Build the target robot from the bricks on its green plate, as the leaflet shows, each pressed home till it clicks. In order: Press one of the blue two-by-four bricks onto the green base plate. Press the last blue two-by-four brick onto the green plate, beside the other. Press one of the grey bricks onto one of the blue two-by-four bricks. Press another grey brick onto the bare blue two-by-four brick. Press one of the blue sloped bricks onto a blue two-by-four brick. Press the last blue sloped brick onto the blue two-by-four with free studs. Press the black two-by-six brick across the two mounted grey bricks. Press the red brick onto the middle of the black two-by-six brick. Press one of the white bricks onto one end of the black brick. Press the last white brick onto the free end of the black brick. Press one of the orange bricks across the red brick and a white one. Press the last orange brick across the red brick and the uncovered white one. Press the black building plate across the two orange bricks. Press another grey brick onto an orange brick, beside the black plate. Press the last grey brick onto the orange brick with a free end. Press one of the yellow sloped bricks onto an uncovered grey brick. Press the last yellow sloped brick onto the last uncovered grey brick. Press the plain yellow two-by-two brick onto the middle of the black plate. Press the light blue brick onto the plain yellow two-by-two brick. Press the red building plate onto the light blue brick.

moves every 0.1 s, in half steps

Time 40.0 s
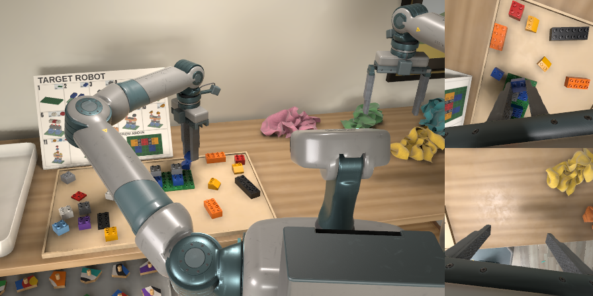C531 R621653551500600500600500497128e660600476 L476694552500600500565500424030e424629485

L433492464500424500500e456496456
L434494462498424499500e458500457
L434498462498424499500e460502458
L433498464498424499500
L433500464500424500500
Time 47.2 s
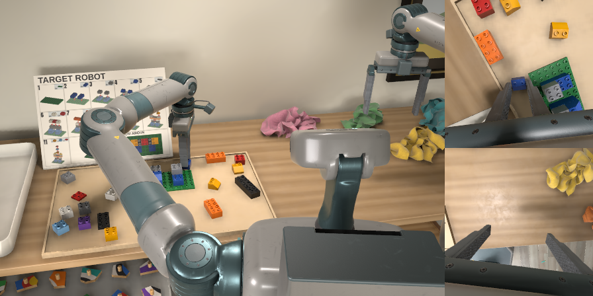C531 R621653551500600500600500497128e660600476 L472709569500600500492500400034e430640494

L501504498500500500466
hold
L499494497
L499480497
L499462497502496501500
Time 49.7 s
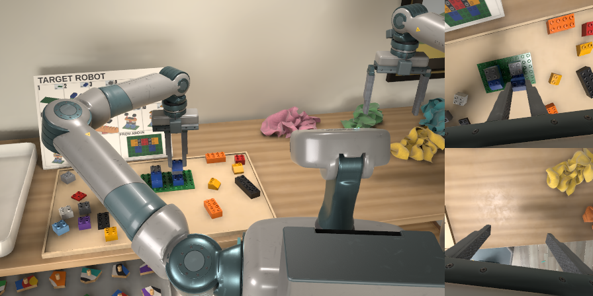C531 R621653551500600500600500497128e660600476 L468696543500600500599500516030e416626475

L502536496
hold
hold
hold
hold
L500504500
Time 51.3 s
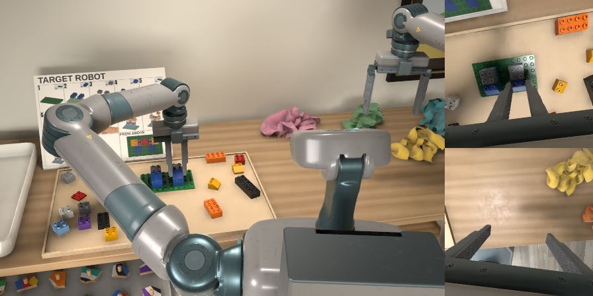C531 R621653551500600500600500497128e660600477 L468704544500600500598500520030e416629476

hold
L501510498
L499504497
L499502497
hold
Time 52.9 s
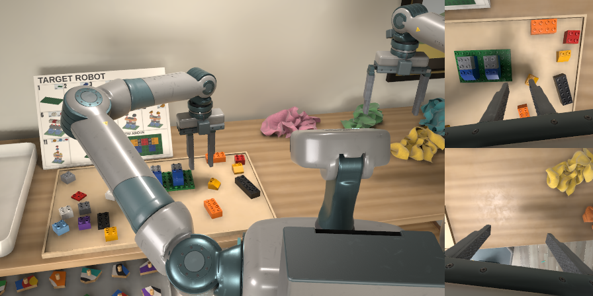C531 R621653551500600500600500497128e660600477 L489696542499600500594501533046e428620483

L666522482499474497500e609478566
L659526481499474497500e610482562
L629536485501478498500
L591544488501482498500
L549536493
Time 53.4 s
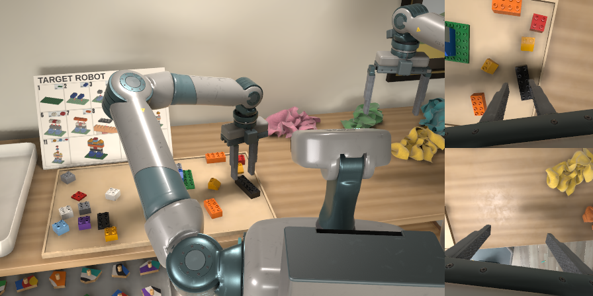C531 R621653551500600500600500497128e660600476 L517701539499600500588501547046e448617495

L519520496
hold
hold
hold
hold
hold
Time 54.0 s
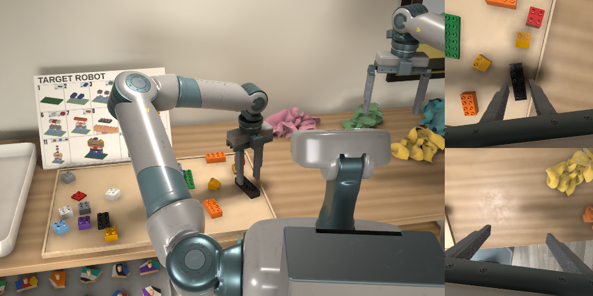C531 R621653551500600500600500497128e660600476 L521705539500600500586500550046e450618496

L498500499
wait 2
L496520498
L496536498500498500494
L496540498
L498528499500500500490
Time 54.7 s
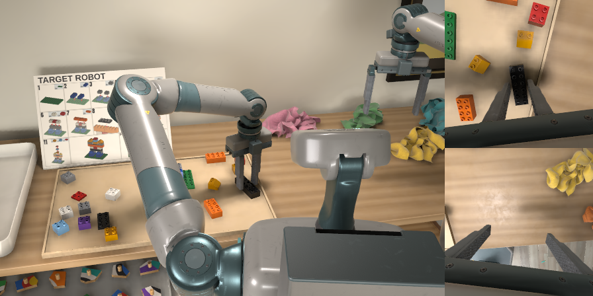C531 R621653551500600500600500497128e660600476 L520710539500600500586500551034e449620497

hold
L499504497500500500466
hold
L501496498
L501482498
L496466500500496500500
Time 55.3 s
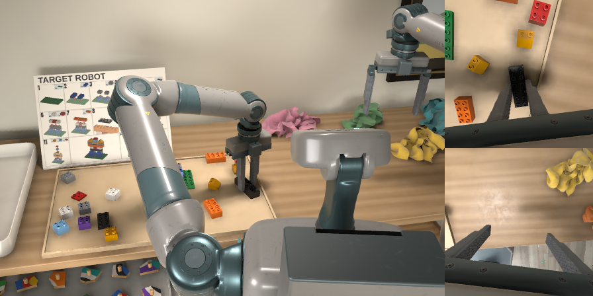C531 R621653551500600500600500497128e660600476 L520711539500600500586500551030e449621498

L477442503500480500500e489470480
L450428508500460500500
L413428514500440500500
L383440518500430500500
L363452522500426500500e428488446
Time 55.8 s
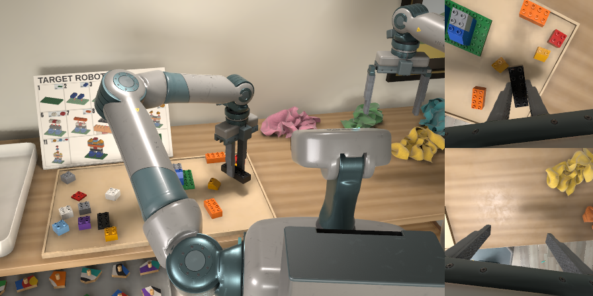C531 R621653551500600500600500497128e660600476 L509699541500600500568500573030e442615490

L355460525500424500500e430492445
L353466524499424502500e432504450
L352470524501424503500e429524458
L352476524501424503500
L353482524501424503500e435544469
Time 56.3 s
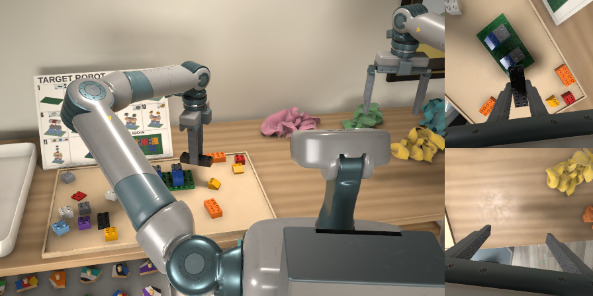C531 R621653551500600500600500497128e660600476 L479692547500600500521500598030e426617480

L370500521499428502500e447544476
L394520516499436502500e461540485
L432534509499456502500
L467534505
L491524500502492501500
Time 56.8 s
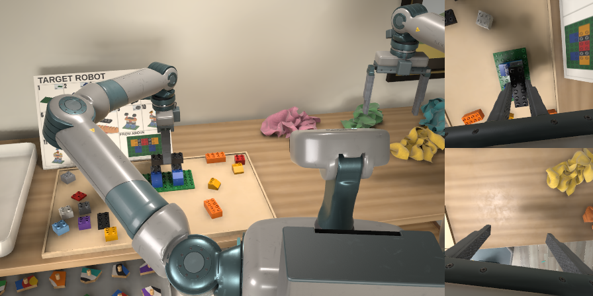C531 R621653551500600500600500497128e660600476 L459695550500600499481501598030e418624476

hold
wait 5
L503496499
hold
hold
L501502498
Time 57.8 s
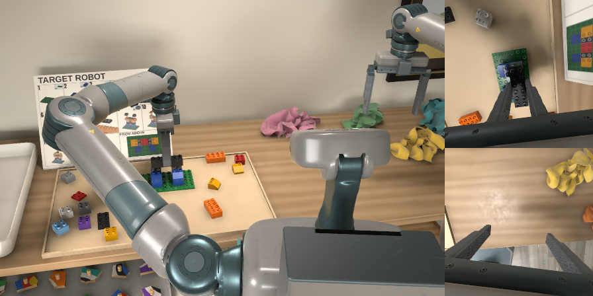C531 R621653551500600500600500497128e660600476 L459697550500600500481500598030e418624476

L500506500500498500500
L499510497
L497510497
L495506496
L496502498
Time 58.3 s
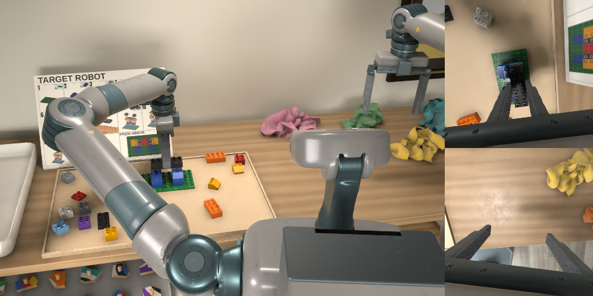C531 R621653551500600500600500497128e660600476 L459699550500600500480500598030e417625476

L500500500
L504502502
L504516500
L503528497
L503530497
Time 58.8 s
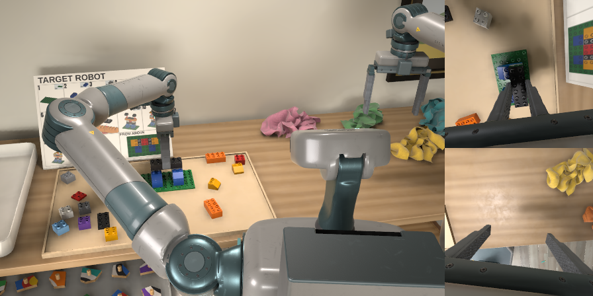C531 R621653551500600500600500497128e660600477 L459699550500600500480500598030e417626476

L502528496
L502514496
L502502496
L502500496
hold
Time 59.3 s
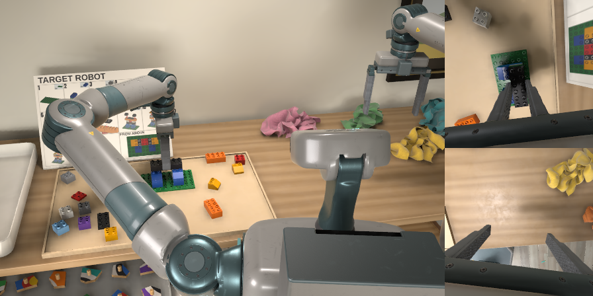C531 R621653551500600500600500497128e659600477 L459700550500600500480500598030e417626476

hold
hold
hold
L503498497500500500516
L503492497
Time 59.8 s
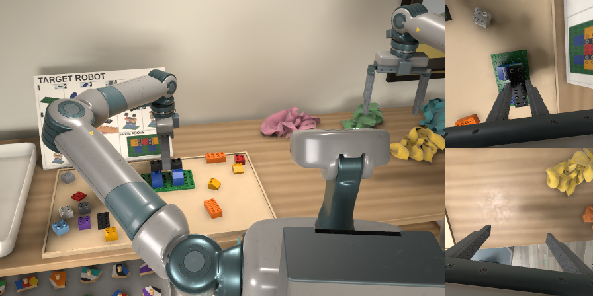C531 R621653551500600500600500497128e660600476 L459700550500600500480500598046e417626476

L503474497
L504452500500504500500e513478501
L519440506500522500500e524474511
L537442514500542500500e537476525
L565460527500560500500e551484542
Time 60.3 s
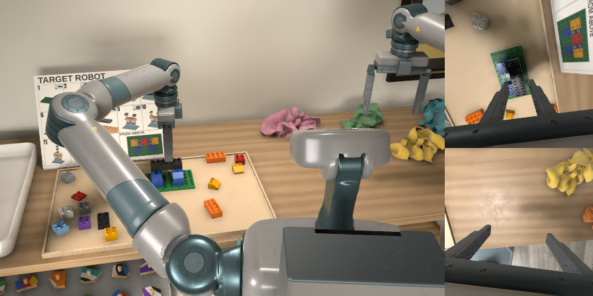C531 R621653551500600500600500497128e660600476 L462691552500600500494500600046e420623477

L585480536500570500500
L599494542500576500500
L605504545500578500500
L605512545500578500500
L605520545500578500500e584518568
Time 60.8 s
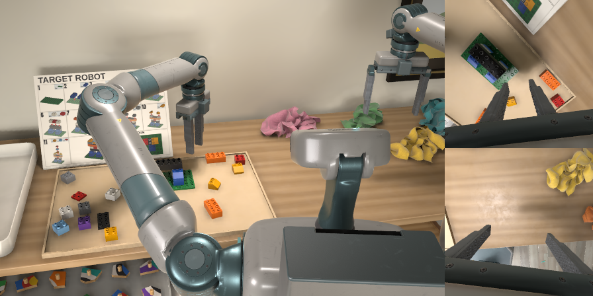C531 R621653551500600500600500497128e660600476 L482691561500600500546501589046e433623489

L602524546500578500500e587520565
L602526546500578500500e589524561
L602528546501578498500e590530560
L603530544501578498500
L603530544503578499500
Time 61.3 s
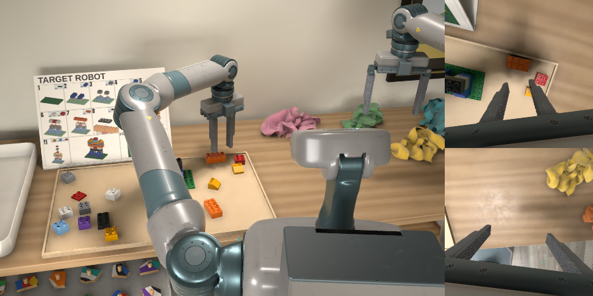C531 R621653551500600500600500497128e660600476 L501696570500600499583501556046e451627501

L598532541503576499500
L576538532502568501500
L548544521502554501500
L522534510503534499500
L507518503
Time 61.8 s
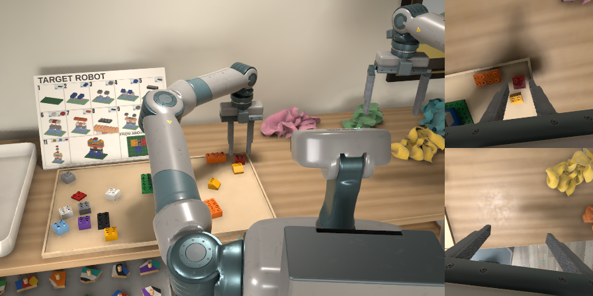C531 R621653551500600500600500497128e660600476 L515705576500600500599500514046e464634508

L501504498501506498500
hold
hold
hold
L501516498500498500500e509506504
L499530497500496500494
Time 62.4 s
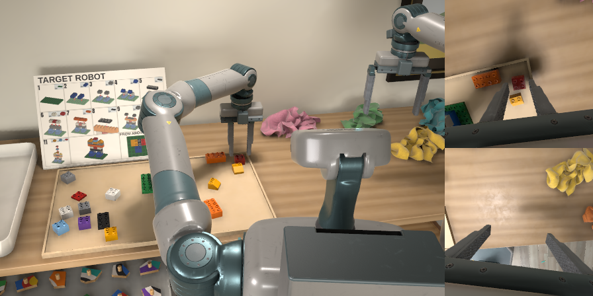C531 R621653551500600500600500497128e660600476 L516705576500600500599500512046e463635508

L499534497
L499524497500498500490
hold
L501502498502500501466
hold
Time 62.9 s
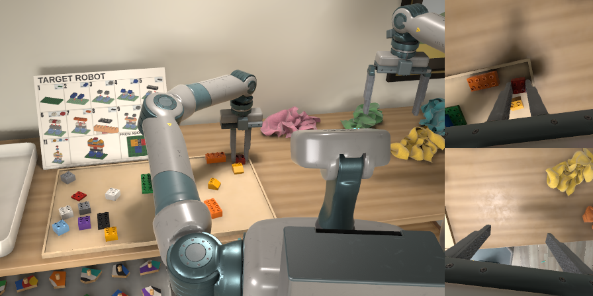C531 R621653551500600500600500497128e660600476 L516710576500600500599500514030e463637509

L498494499
L498468499500500500500
L495438496
L475418487
L449418473500498500500
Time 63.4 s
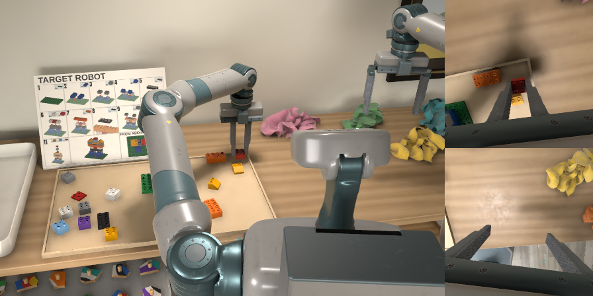C531 R621653551500600500600500497128e660600476 L515703576500600500599500514030e463633508

L414432457e429462464
L388446446498496499500e404468451
L374454439498496499500e391474440
L367458434498496499500
L367460434
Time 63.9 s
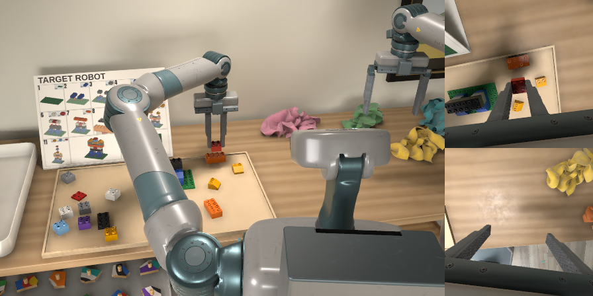C531 R621653551500600500600500497128e660600476 L493692566500600501599500516030e443626497

L365462433499496502500
L365466433499496502500e402498426
L367472434499496502500e409502424
L384492442497496501500e421512432
L406514451497496501500e436522447
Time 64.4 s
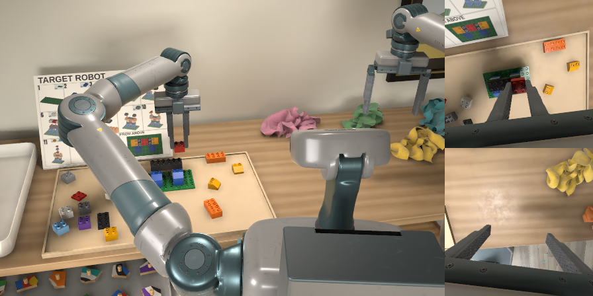C531 R621653551500600500600500497128e660600476 L466686553500600501598500518030e421626481

L441530469e459524469
L470532484
L490524493
hold
hold
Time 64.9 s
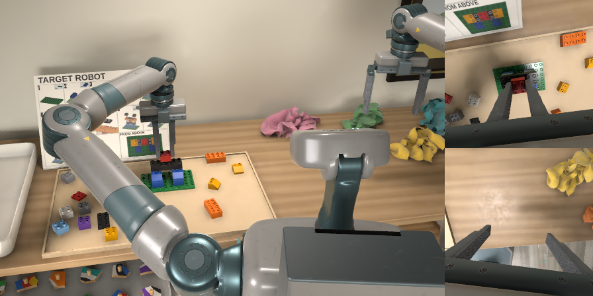C531 R621653551500600500600500497128e660600476 L459691550500600500598500520030e416630476

hold
hold
L504502502501500498500
L503508503
L501510503
L498510504
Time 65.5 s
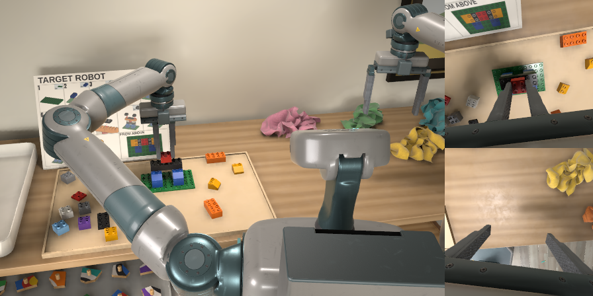C531 R621653551500600500600500497128e660600476 L459692550500600500598500520030e416631477

L501506503502500501500
L503504503
L504500500
L504502495
L502512495
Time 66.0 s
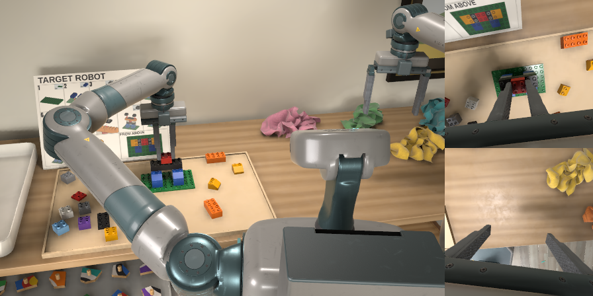C531 R621653551500600500600500497128e660600476 L459693551500600500598500520030e416631477

L500524496
L499526497
hold
L499518497
L499510497
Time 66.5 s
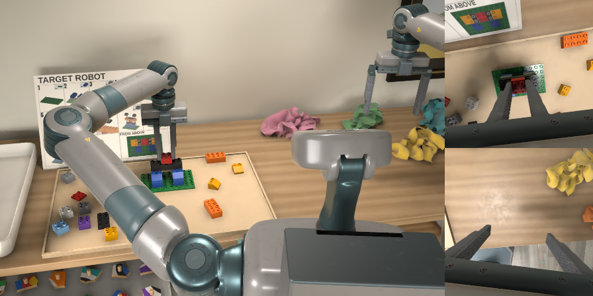C531 R621653551500600500600500497128e660600477 L459693551499600501598501520030e416631477

L499508497
hold
hold
L499504497
L502500496
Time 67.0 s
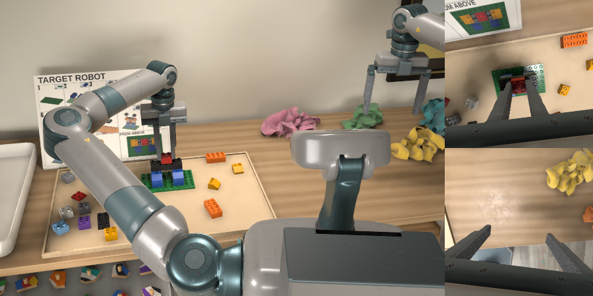C531 R621653551500600500600500497128e659600477 L459693551500600501598500520030e416632477

L502498496
L500498496
L499500497
L496500498
L500500500
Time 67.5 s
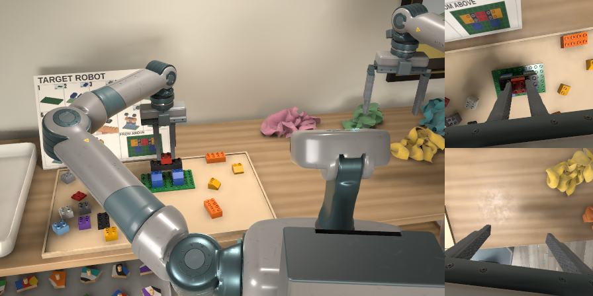C531 R621653551500600500600500497128e660600476 L459694550500600500598500520030e415632477

L502502501
L504512500
L503522497
L503524497
L503520497e501504503
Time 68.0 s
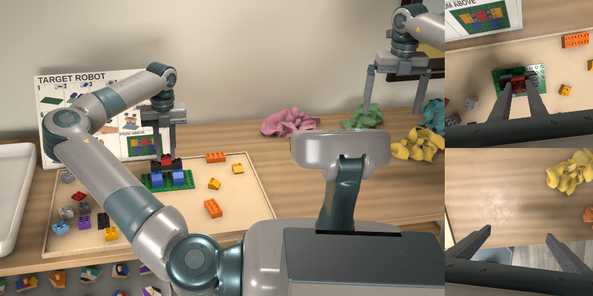C531 R621653551500600500600500497128e659600477 L459694550500600501598500520030e415632477

L503510497
L503502497
L503500497
hold
hold
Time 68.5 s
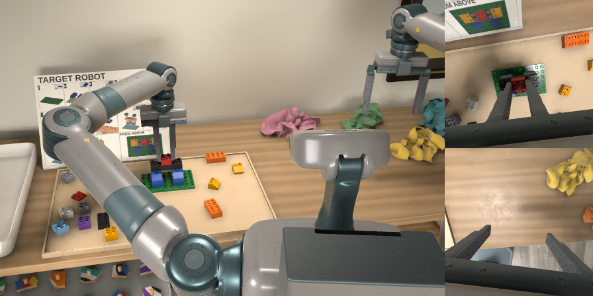C531 R621653551500600500600500497128e659600477 L459694550500600501598500520030e415631477

L503498497501500498516
L503492497
L501476498
L495458496500502500500
L477446483500512500500
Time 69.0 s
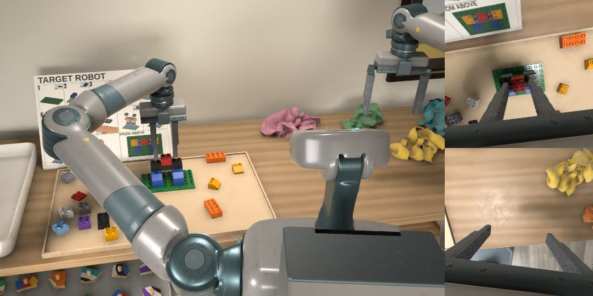C531 R621653551500600500600500497128e660600476 L459691550500600501598500519046e415631476

L451448467500522500500
L421472447500532500500e452510446
L397502432499538502500e436528428
L385532425499540502500e427544417
L383552424497542501500e430554416
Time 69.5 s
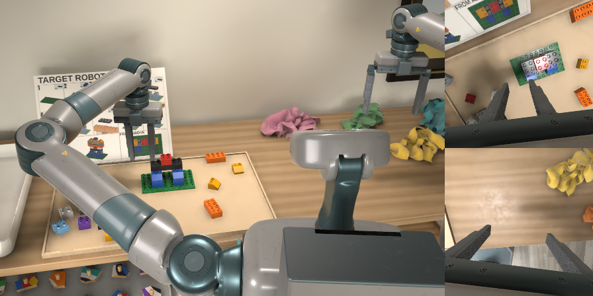C531 R621653551500600500600500497128e660600476 L441689539500600501600500496046e405633465

L385562425497542501500
L391568430499540502500
L416568443499536502500
L443564461499528502500
L470546478499518502500
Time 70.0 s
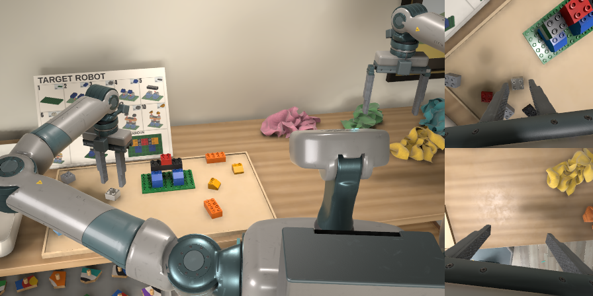C531 R620653551500600500600500497128e660600477 L423702528500600500596500472046e394645449

hold
hold
hold
L501498498500500500500
hold
hold
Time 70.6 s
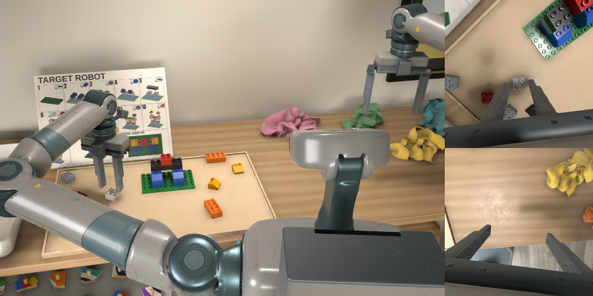C531 R621653551500600500600500497128e660600477 L421705527500600500595500468046e393647447

L503518497
L505534498501502498494
L503538497
L503528499500500500494
L501514498500500500500
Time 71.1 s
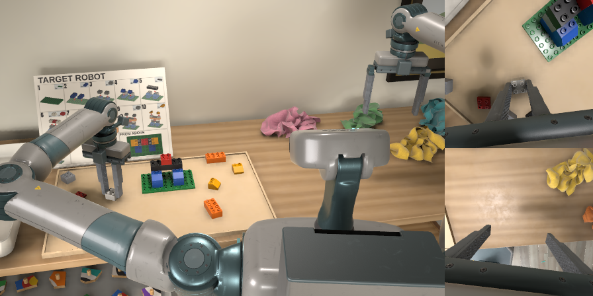C531 R621653551500600500600500497128e660600477 L422711527500600500595500468034e392649447

L503502499500500500466
hold
L501494498
L501482498
L504466502502504501500
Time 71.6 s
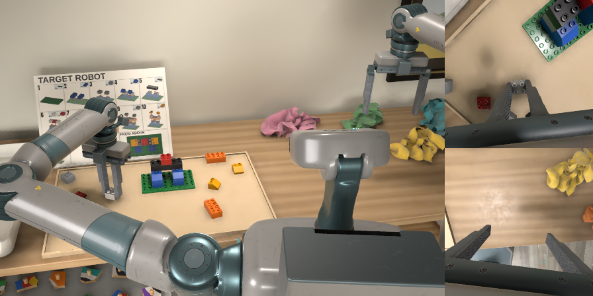C531 R621653551500600500600500497128e660600477 L422711527501600500595499467030e392649447

L516442509502520501500e512474518
L530426520500542500500e522458534
L552420536499560502500
L569422551499572502500
L582426561499576502500
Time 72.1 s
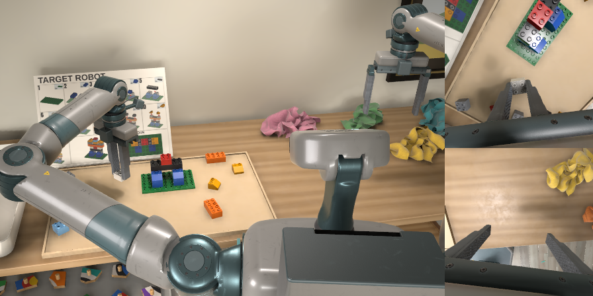C531 R621653551500600500600500497128e660600477 L430696533500600500578500437030e397642454

L588430563500578500500
L592434565500578500500
L590442564502578501500e567456580
L578470557502574501500
L560502542502566501500
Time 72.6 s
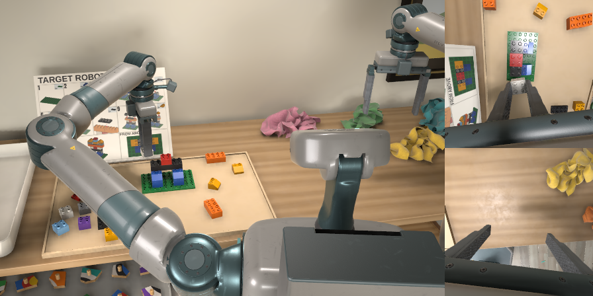C531 R621653551500600500600500497128e659600477 L447686546499600499534500406030e409633470

L535532524501544498500
L517544512501524498500
L505536502
hold
hold
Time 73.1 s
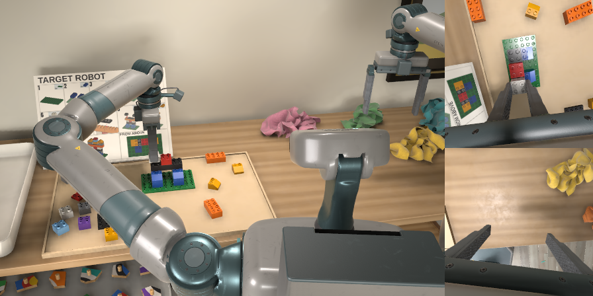C531 R621653551500600500600500497128e660600476 L450692549500600500520500402030e411636474

hold
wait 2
L503502499
L505508498502500501500
L506510501
L506510501
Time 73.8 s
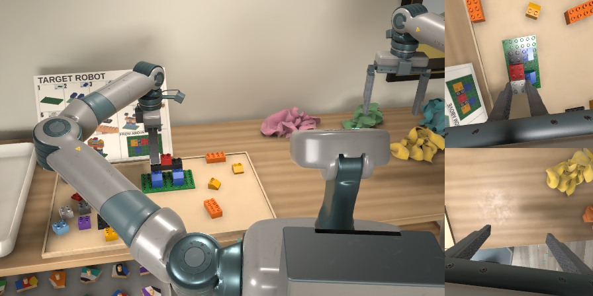C531 R621653551500600500600500497128e660600476 L451694549500600500520500402030e411636474

L505506498
L504504495
L502502496
L500504500
L500514500
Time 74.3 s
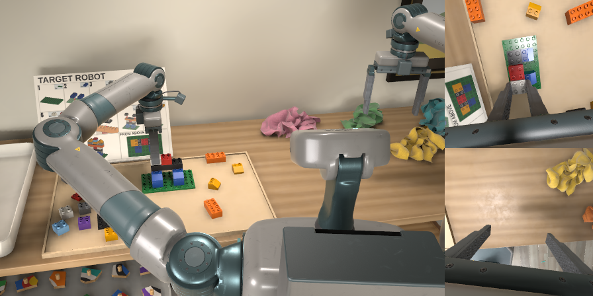C531 R621653551500600500600500497128e660600476 L451695549500600500520500402030e411637474

L501524498
L501526498
L501520498
L501512498e505496504
L501504498e504496502
